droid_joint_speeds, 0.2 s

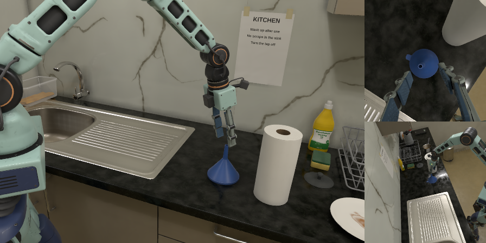R joints -4 41 -4 90 4 34 -3, 646 10 169, 25 0 -97, 2 -100 0, 61. Torso joints 424. Camera 147 -717 594, 39 83 -40, 91 -41 4

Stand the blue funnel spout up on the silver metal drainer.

[-0.02, 0.10, -0.01, -0.02, -0.01, -0.10, 0.02, 0.56, 0.000]
